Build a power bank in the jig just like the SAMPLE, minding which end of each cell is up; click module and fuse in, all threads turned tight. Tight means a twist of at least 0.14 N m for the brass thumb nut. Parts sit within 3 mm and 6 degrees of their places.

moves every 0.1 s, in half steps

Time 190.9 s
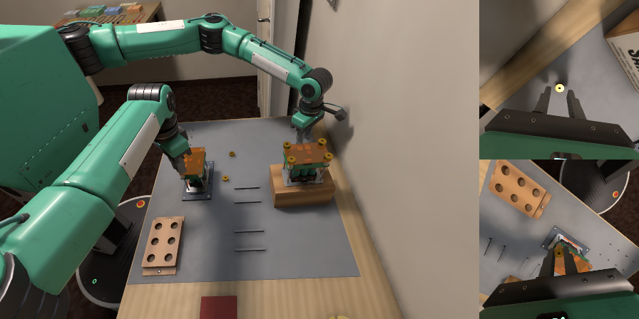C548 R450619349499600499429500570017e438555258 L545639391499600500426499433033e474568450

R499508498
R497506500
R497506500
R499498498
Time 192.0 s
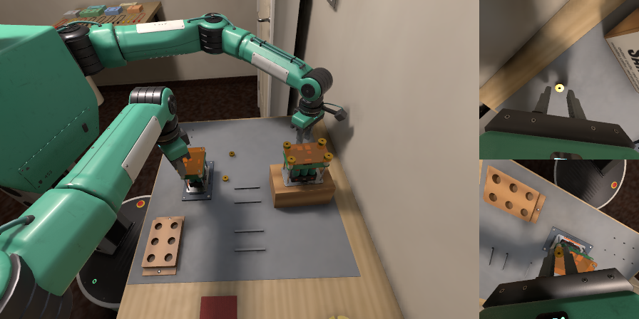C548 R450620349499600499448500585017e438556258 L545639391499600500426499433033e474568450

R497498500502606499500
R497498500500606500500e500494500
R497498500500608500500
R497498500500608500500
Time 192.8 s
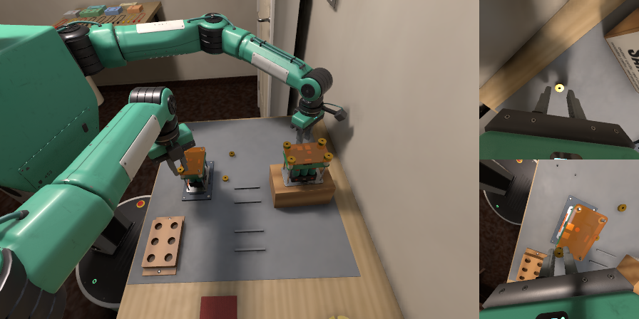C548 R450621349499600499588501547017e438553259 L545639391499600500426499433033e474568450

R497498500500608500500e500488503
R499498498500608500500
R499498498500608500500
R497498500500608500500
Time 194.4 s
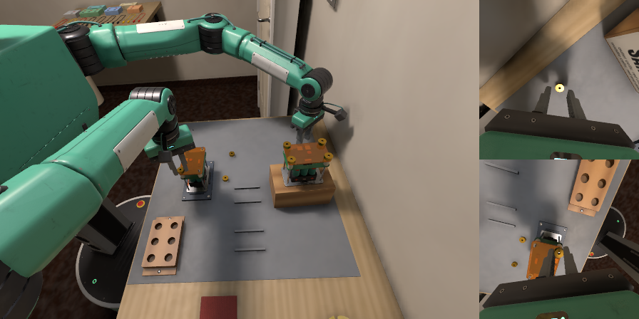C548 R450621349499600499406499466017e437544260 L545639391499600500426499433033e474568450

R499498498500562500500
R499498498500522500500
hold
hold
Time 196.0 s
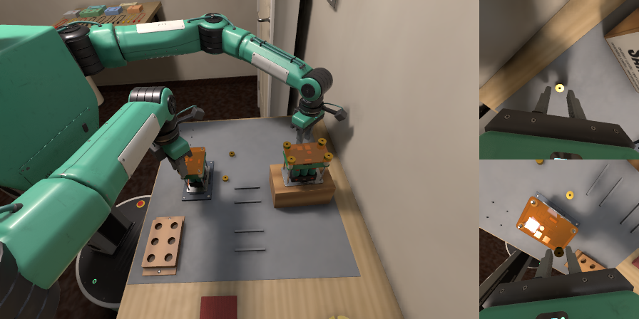C548 R450620349499600499578500438026e438551259 L545639391499600500426499433033e474568450

R497500500500390500500e500506497
R497500500500392500500
R497498500500392500500
R496498498500392500500
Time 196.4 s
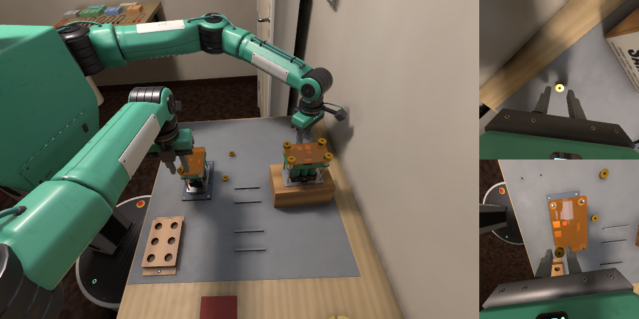C548 R450621349499600499599501516026e438552259 L545639391499600500426499433033e474568450

R497498497500392500500
R499498498500390500500
R499498498500390500500
R497500500500392500500
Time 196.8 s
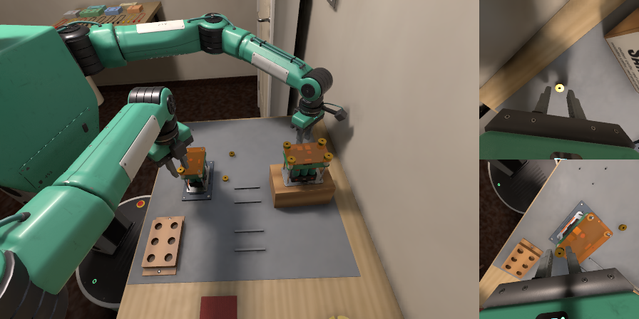C548 R450620349499600499554501584026e438554258 L545639391499600500426499433033e474568450

R497500500500392500500e500502500
R497498497500392500500
R497498497500392500500
R497498500500390500500
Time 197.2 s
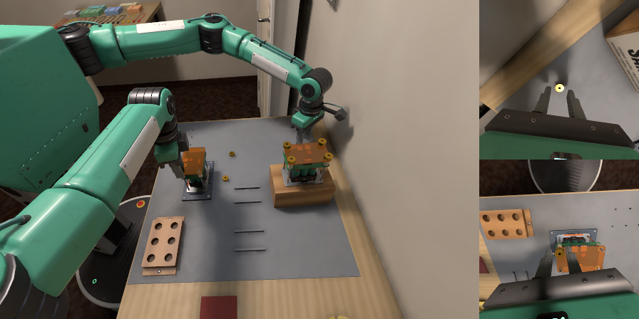C548 R450621349499600499475500597026e438555258 L545639391499600500426499433033e474568450

R497498500500390500500
R499498498500392500500
R497498497500392500500
R496498498499398498500
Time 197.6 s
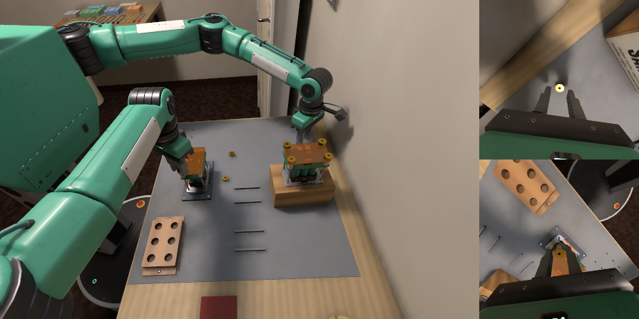C548 R450620349499600500412499547026e438557258 L545639391499600500426499433033e474568450

R497500500499438498500
R497500500500478500500
hold
R499498498500502500473
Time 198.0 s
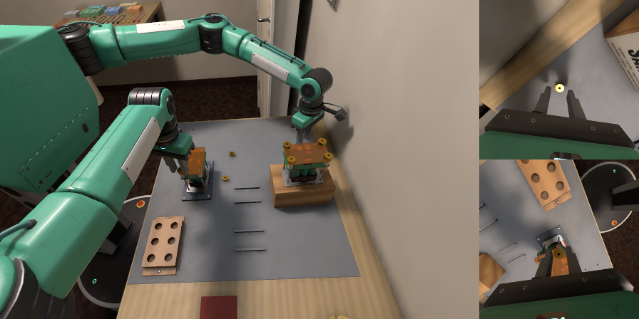C548 R450621349499600499405500530026e438557258 L545639391499600500426499433033e474568450

hold
R497498500500500500500
hold
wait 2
R497498500500546500500e500494500
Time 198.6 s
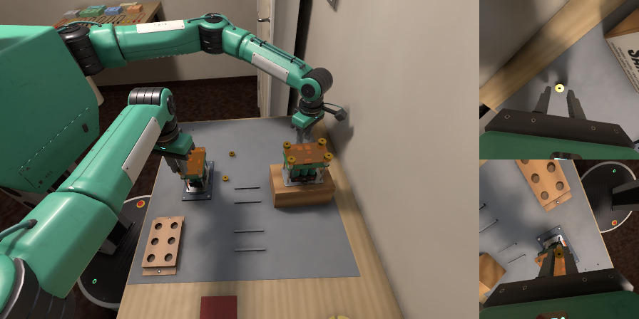C548 R450621349499600499405500530018e438557258 L545639391499600500426499433033e474568450

R497498500500592500500
R497498500500608500500
R499498498500608500500
R499498498502608499500e499496498
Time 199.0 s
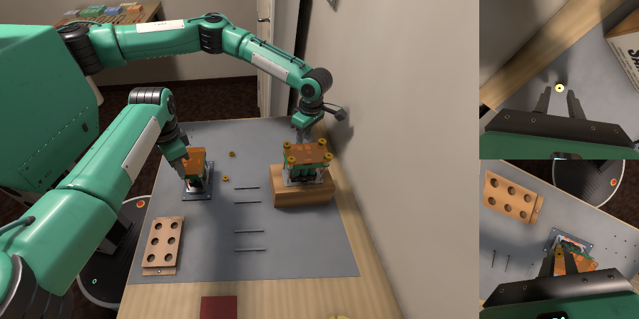C548 R450621349499600499451500587018e438556258 L545639391499600500426499433033e474568450

R499498498502610499500
R497498497500610500500
R497498497500608500500e499494498
R497498497500608500500
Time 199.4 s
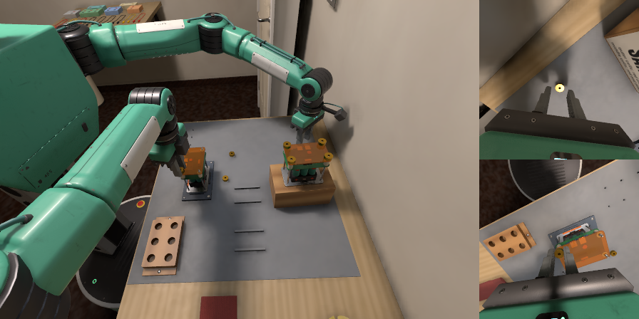C548 R450621349499600499532501595018e438555258 L545639392499600500426499433033e474568450

R497498497500610500500
R497498497500610500500
R497498497499608498500e500488503
R497498497499608498500
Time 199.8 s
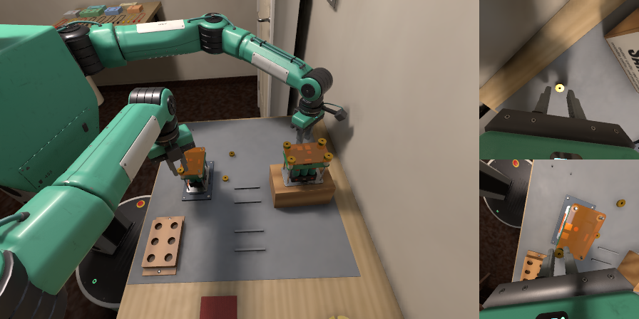C548 R450621349499600500591501540018e438553259 L545639391499600500426499433033e474568450

R496498498500608500500
R496498498500608500500
R496498495500608500500e499490498
R496498495500610500500
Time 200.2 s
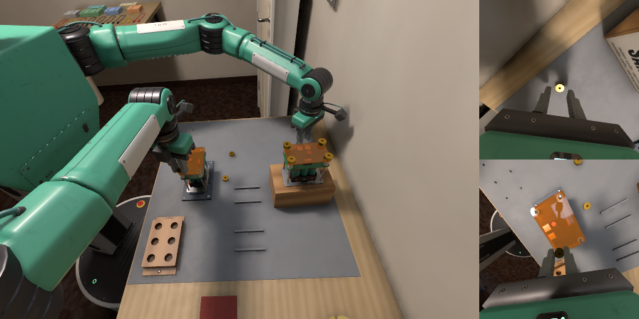C548 R450621349499600500592500460018e438551259 L546639391499600500426499433033e474568450

R496498498500610500500
R496498498500608500500
R496498498500608500500e500490503
R496498498500608500500
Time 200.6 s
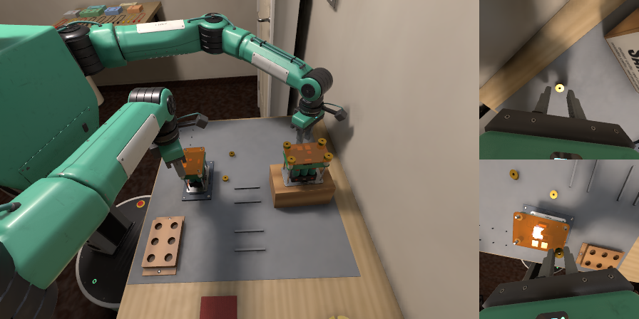C548 R450621349500600499532500405018e438549259 L545639391499600500426499433033e474568450

R496498498500608500500
R496498498500608500500
R496498498500608500500e500490503
R496498498500608500500
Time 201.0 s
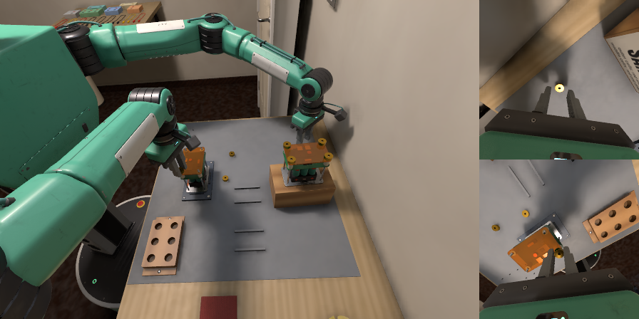C548 R450621349500600500452499412018e438547259 L545639391499600500426499433033e474568450

R496498498500610500500e499486506
R497498500500610500500
R497498500501600502500
R497498500501562502500
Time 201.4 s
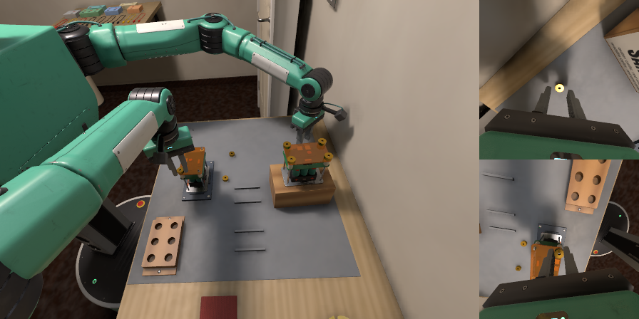C548 R450621349500600499403499474018e437545260 L545639391499600500426499433033e474568450

R497498500500522500500
hold
hold
R496498501500454500510
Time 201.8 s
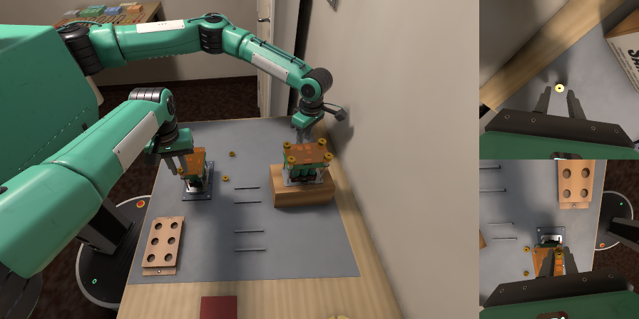C548 R450621349499600499401499484018e437544260 L545639391499600500426499433033e474568450

R496498501500408500508
R497498500500390500500
R499498498500390500500e500510497
R497498497500392500500
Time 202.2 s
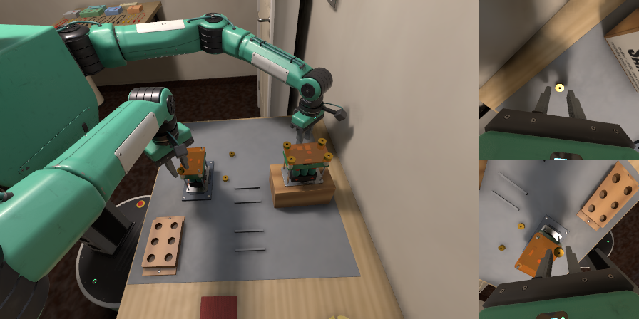C548 R450621349499600499440499420026e438547260 L545639392499600500426499433033e474568450

R497498497500392500500
R499500498500390500500
R497500500500390500500
R497498500500392500500
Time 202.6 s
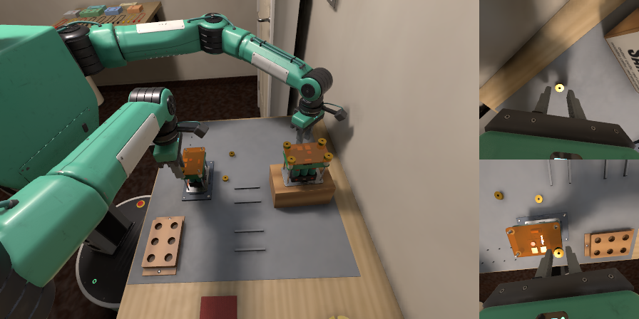C548 R450621349499600499518499402026e438549259 L545639391499600500426499433033e474568450

R499498498500392500500
R499498498500392500500
R497498500500390500500e500506497
R496498498500392500500
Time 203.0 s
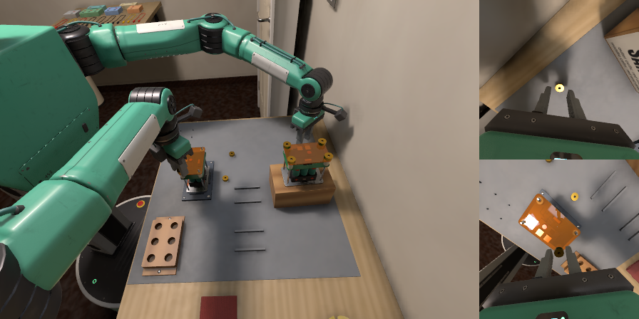C548 R450621349499600499585500447026e438551259 L545639391499600500426499433033e474568450

R496500498500392500500
R499500498500392500500
R499498498500390500500
R497498500500390500500
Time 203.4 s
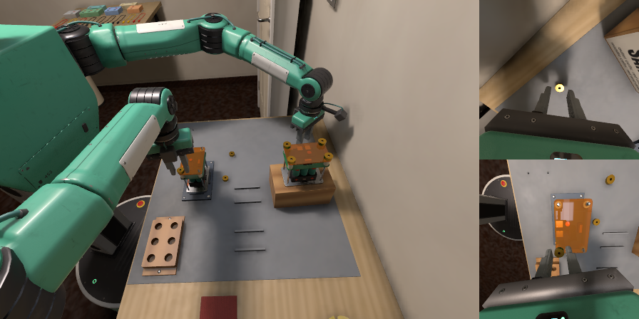C548 R450621349499600499596501527026e438553259 L545639391499600500426499433033e474568450

R497498500500392500500
R499498498500392500500e500504500
R497498497500392500500
R496498498500392500500
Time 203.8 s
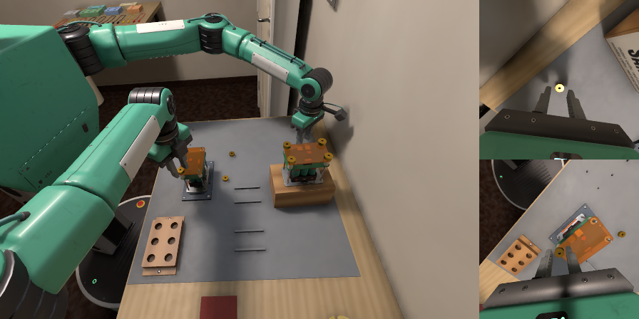C548 R450621349499600499545501589026e438554258 L545639391499600500426499433033e474568450

R497500500500390500500
R499500498500390500500
R499498498500392500500
R499498498500392500500
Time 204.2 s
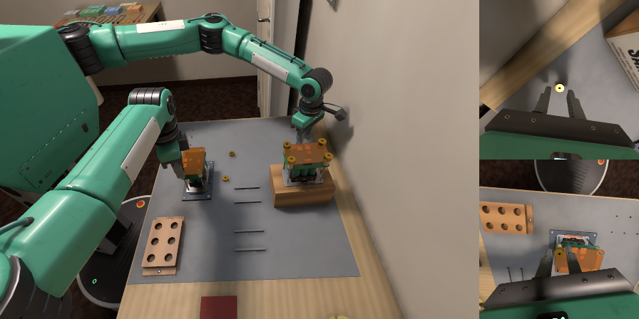C548 R450621349499600500464500593026e438556258 L545639391499600500426499433033e474568450

R497498500500392500500e500500500
R496498498500390500500
R496498498499398498500
R499498498499438498500
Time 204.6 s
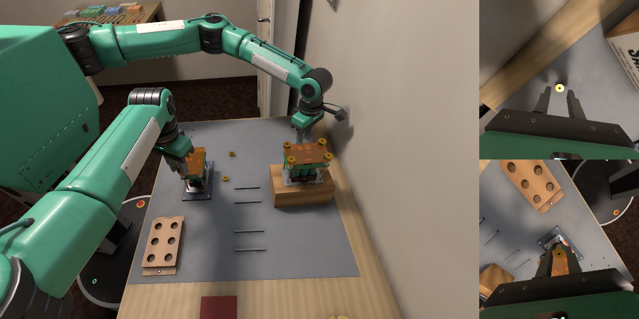C548 R450621349499600499408500538026e438557258 L545639391499600500426499433033e474568450

R499498498500478500500
hold
R497500500500500500473
hold
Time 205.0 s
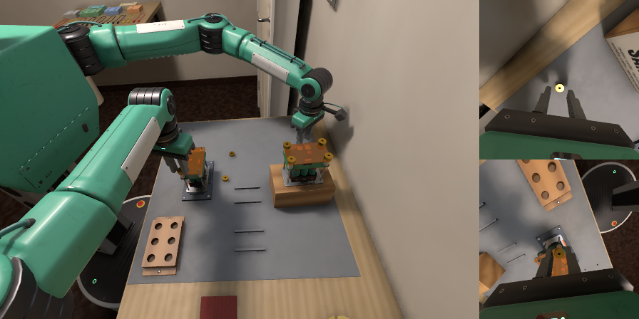C548 R450621349499600499404500529019e438557258 L545639391499600500426499433033e474568450

hold
hold
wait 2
R497498500500548500500
R497498500500594500500
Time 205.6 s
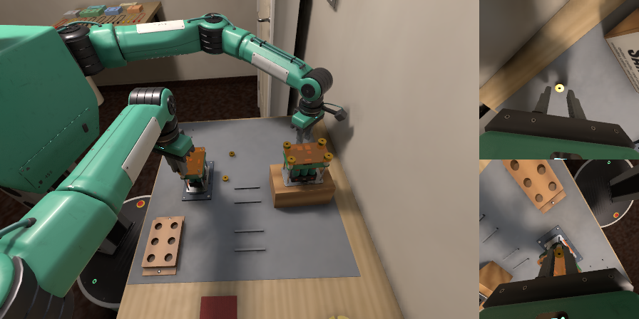C548 R450621349499600499410500543019e438557258 L545639391499600500426499433033e474568450

R497498500500608500500
R497498500500608500500e500496500
R497498500500608500500
R499498498500608500500
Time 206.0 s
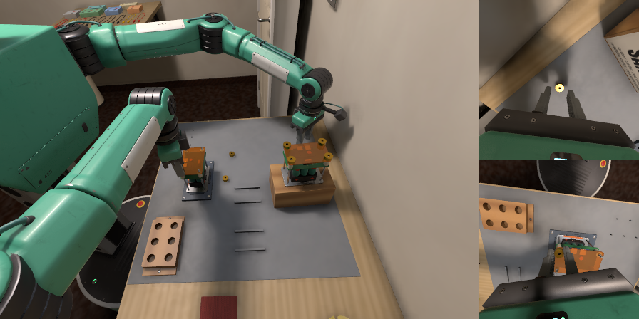C548 R450621349499600499480501598019e438556258 L545639391499600500426499433033e474568450

R499498498500610500500e499492498
R497498497499610498500
R497498497499608498500
R496498498500608500500
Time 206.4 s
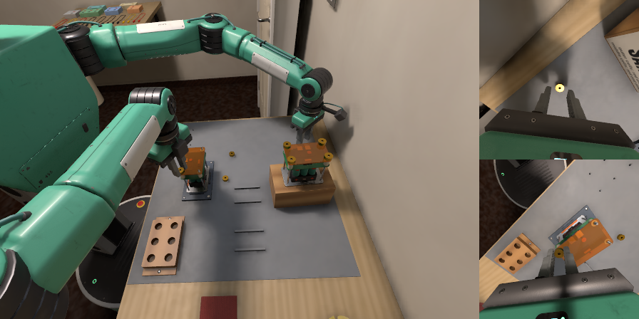C548 R450621349499600499559501581019e438554259 L545639392499600500426499433033e474568450

R496498498500610500500
R496498498500610500500e499490498
R497498497500610500500
R497498497500608500500
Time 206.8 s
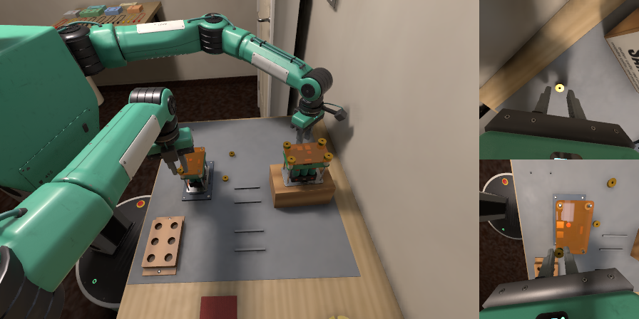C548 R450621349499600500599501511019e438553259 L545639392499600500426499433033e474568450

R496498498500608500500
R496498498499610498500
R496498498500610500500
R496498498500608500500e500488503
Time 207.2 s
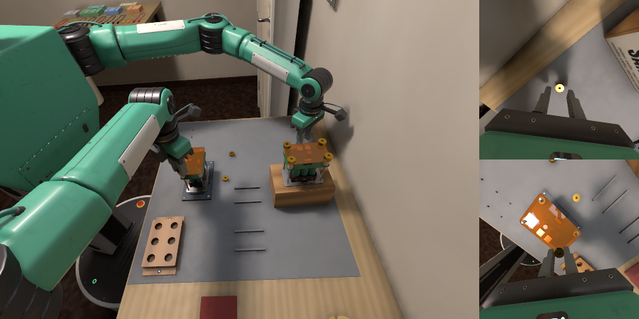C548 R450621349499600500575500434019e438552259 L545639391499600500426499433033e474568450

R496498498500608500500
R496498498500610500500
R496498498500610500500
R496498498500608500500
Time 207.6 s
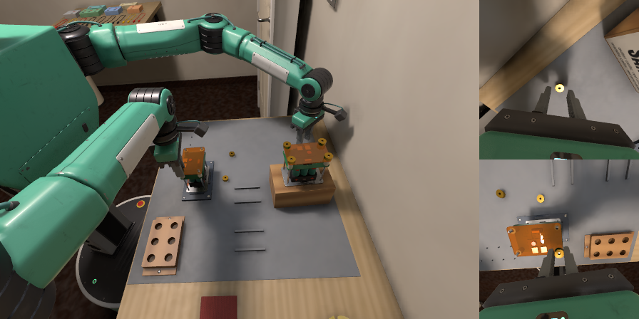C548 R450621349500600500501500400019e438549259 L545639391499600500426499433033e474568450

R496498498500608500500e500490503
R496498498498610501500
R497498500498610501500
R497498500500608500500e500490503
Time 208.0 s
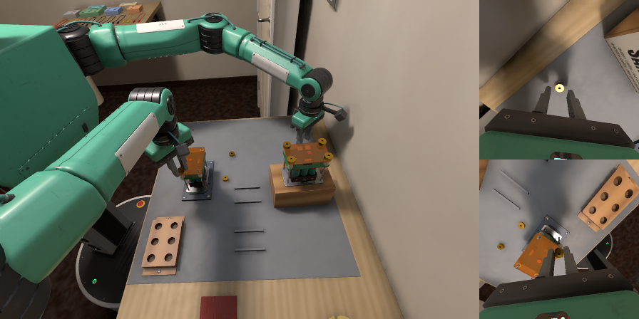C548 R450621349500600499434499425019e438547260 L545639391499600500426499433033e474568450

R496498501500608500500
R496498501500602500500
R497500500500564500500
hold
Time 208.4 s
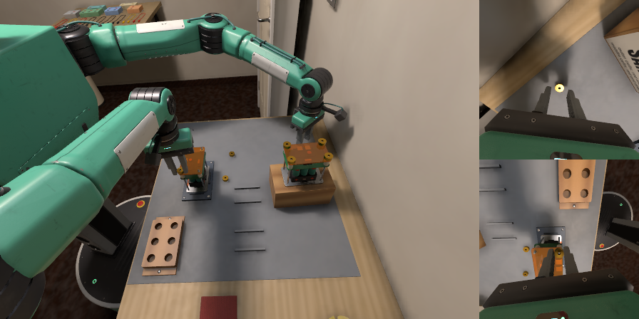C548 R450621349499600499401499484019e438545260 L545639391499600500426499433033e474568450

hold
R497498500502500499500
hold
R497498500500492500510
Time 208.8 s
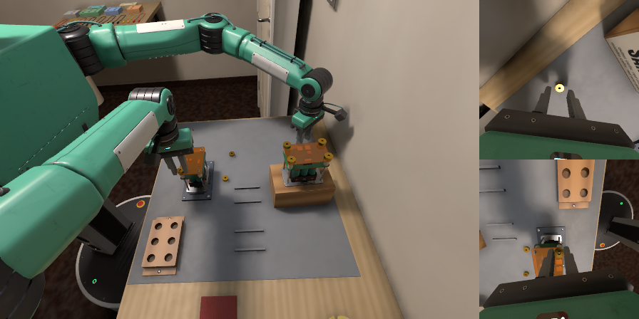C548 R450621349499600499401499484019e438545260 L545639391499600500426499433033e474568450

R497498500500454500508
R497498500500412500500
R497500497500394500500e500510497
R499500498500392500500
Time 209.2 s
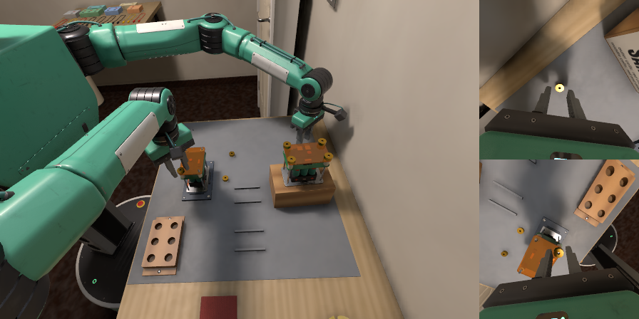C548 R450621349499600499431499427027e438547260 L545639391499600500426499433033e474568450

R499498498500390500500
R497498500500390500500
R497498500500392500500
R497498500500392500500
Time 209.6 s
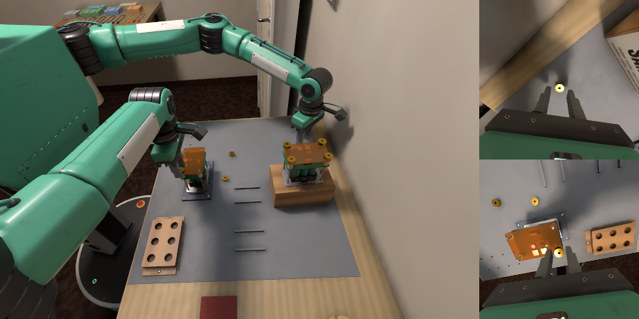C548 R450621349499600499507499400027e438549260 L545639391499600500426499433033e474568450

R497498497500390500500
R497498497500390500500
R499500498500392500500e500508497
R497500500500392500500
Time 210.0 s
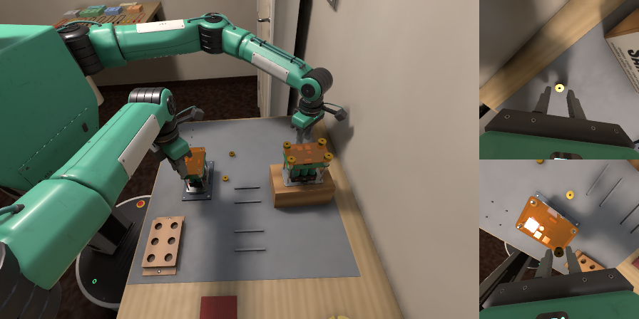C548 R450621349500600499579500438027e438551259 L545639391499600500426499433033e474568450

R497498500500390500500
R497498500500390500500
R499498498500392500500
R497498497500392500500
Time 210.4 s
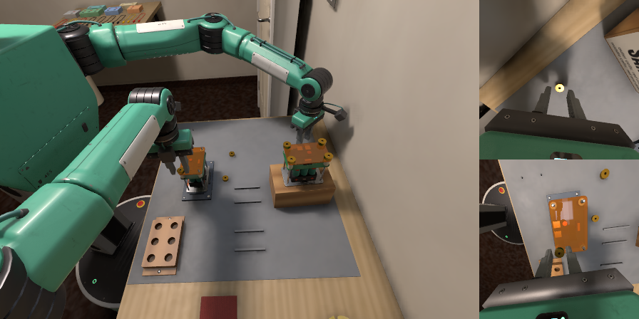C548 R450621349500600499599501517027e438553259 L545639391499600500426499433033e474568450

R497498497500392500500
R497500500500390500500
R497500500500390500500
R499498498500392500500e499500498
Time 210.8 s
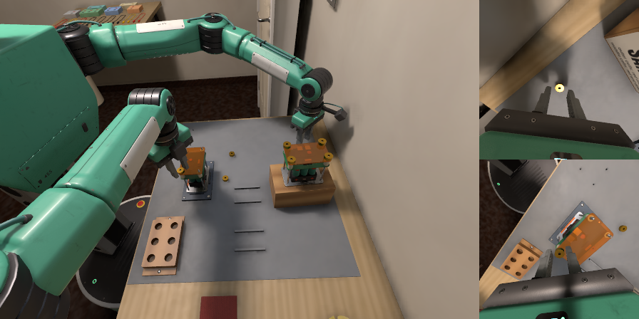C548 R450621349500600499554501584027e438555258 L545639391499600500426499433033e474568450

R499498498498392501500
R497498500498392501500
R497498500500390500500
R497498497500390500500
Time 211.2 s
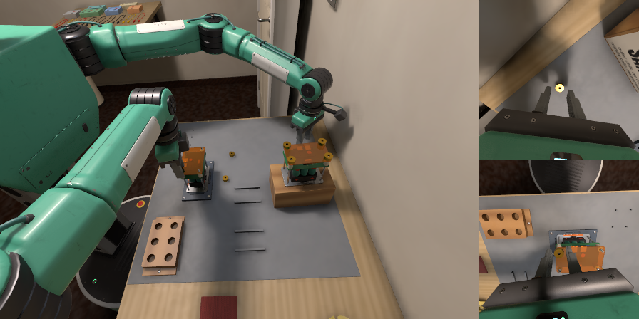C548 R450621349499600499474501596027e438555258 L545639391499600500426499433033e474568450

R497498497500392500500
R497498500500392500500
R497500500500390500500
R497500500500398500500
